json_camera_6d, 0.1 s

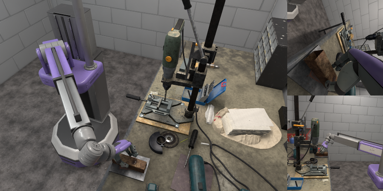R -63 275 861, 49 72 49, 31 -67 68, 39, tips 17 14 122, 22 68 123, 4 68 123, -12 60 119, -28 61 108. Camera 1718, 2 -71 -70
{"arm": {"position": [-0.063, 0.275, 0.861], "rotation": [-0.815, 0.181, 0.550, 0.310, -0.666, 0.678], "gripper": 0.039, "thumb": [0.017, 0.014, 0.122], "index": [0.022, 0.068, 0.123], "middle": [0.004, 0.068, 0.123], "ring": [-0.012, 0.060, 0.119], "little": [-0.028, 0.061, 0.108]}}

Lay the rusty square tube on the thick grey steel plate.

{"arm": {"position": [-0.078, 0.244, 0.841], "rotation": [-0.813, 0.184, 0.552, 0.309, -0.667, 0.678], "gripper": 0.049, "thumb": [0.017, 0.010, 0.121], "index": [0.022, 0.076, 0.122], "middle": [0.004, 0.076, 0.122], "ring": [-0.012, 0.069, 0.119], "little": [-0.027, 0.067, 0.108]}}
